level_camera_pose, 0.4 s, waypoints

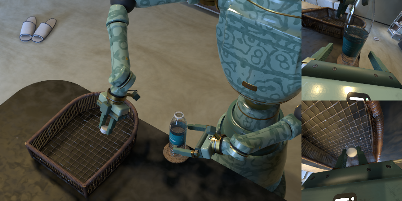R -167 1301 1099, -32 91 -27, 69 3 -72, 30. L 111 1314 1059, -84 32 44, 46 1 89, 110. Camera 2164, 0 73 69, 100 1 0
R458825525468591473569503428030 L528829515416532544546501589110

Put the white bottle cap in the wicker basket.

R447843524464588470564501423020 L544822506416531544546501589110
